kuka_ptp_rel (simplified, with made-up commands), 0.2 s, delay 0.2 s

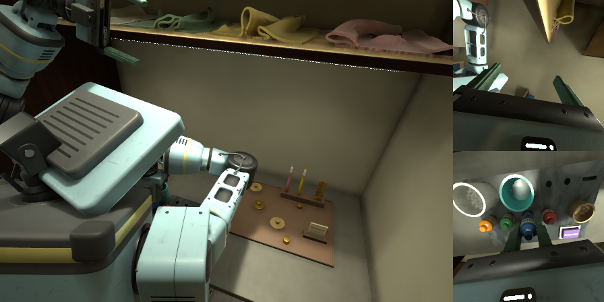R joints 109 27 -81 115 87 -98 103, 413 -73 99, 0 0 -100, -26 -97 0, 29. L joints 144 2 -44 66 -55 72 -102, 355 -129 647, -22 -92 -32, -4 -31 95, 110. Torso joints 413. Base. Camera -203 -317 734, 82 -2 -57, 0 -100 3

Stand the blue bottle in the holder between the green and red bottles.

R: PTP_REL {A1 -0.38, A2 -0.11, A3 -0.11, A4 -0.01, A5 -0.42, A6 0.01, A7 0.61}
R: GRIP(22.7)
L: PTP_REL {A1 0.06, A2 -0.05, A3 0.00, A4 -0.11, A5 0.00, A6 0.03, A7 -0.03}
